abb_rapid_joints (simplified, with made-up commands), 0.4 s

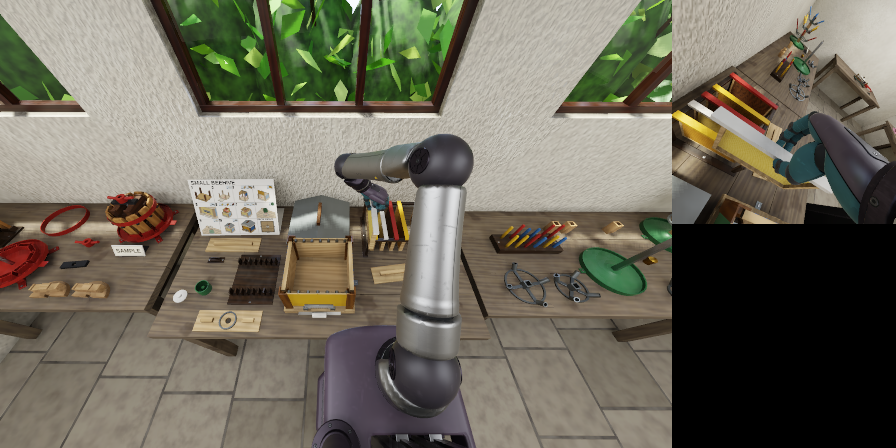R joints 5 50 28 81 122 -78 -47, 597 8 1118, 0 0 -100, 0 -100 0, 15, tips 15 33 124, 23 63 125, 6 62 125, -10 42 56, -22 41 51. Torso joints 881. Base. Head 0 52. Camera 19 154 1759, 61 0 -79, 0 -100 0
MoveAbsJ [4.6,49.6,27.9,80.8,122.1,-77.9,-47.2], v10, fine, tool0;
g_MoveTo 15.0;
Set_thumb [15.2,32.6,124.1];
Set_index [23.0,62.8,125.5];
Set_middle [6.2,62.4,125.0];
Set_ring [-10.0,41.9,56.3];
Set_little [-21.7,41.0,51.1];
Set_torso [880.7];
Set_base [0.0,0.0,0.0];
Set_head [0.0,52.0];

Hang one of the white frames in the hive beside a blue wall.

MoveAbsJ [-5.9,49.0,31.7,84.5,126.1,-83.4,-34.9], v300, fine, tool0;
g_MoveTo 0.3;
Set_thumb [16.3,48.5,118.9];
Set_index [22.0,54.6,123.1];
Set_middle [5.6,54.5,121.4];
Set_ring [-10.1,42.1,56.2];
Set_little [-21.0,40.2,51.7];
Set_base [0.0,0.1,0.0];
